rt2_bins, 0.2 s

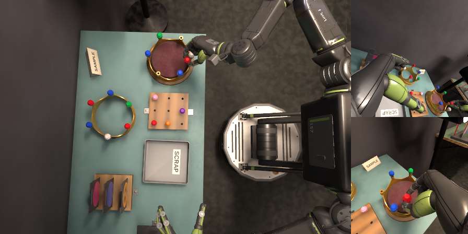R 527 -287 169, 49 28 -83, 50 -87 0, 8, tips 15 31 124, 15 63 125, 7 45 62, -10 42 56, -22 42 51. L 549 192 325, 7 -95 -29, -100 -7 -1, 96, tips 15 12 123, 21 -106 124, 4 -106 125, -13 -107 122, -28 -104 102. Camera 568 6 1053, 0 -10 -100, -100 -1 0

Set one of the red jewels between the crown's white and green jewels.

0 125 89 128 128 128 128 255 128 128 128 128 128 128 128 128 128 128 128 128 128 128 128 128 128 128 128 128 128 0 128 128 128 128 128 128 128 128 128 128 128 128 128 128 128
